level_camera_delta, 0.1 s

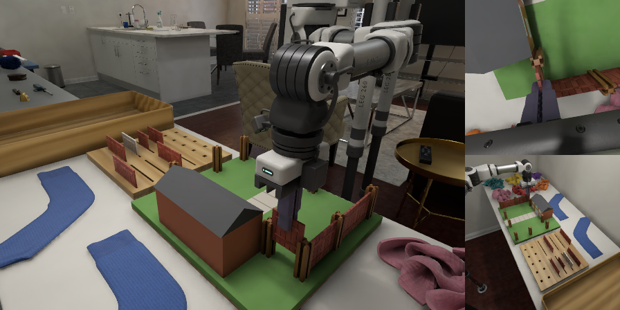R 86 291 371, 0 100 0, 73 0 68, 3. Base. Camera 406, 0 43 90, 100 0 0

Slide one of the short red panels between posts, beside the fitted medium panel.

R500525500500500500497
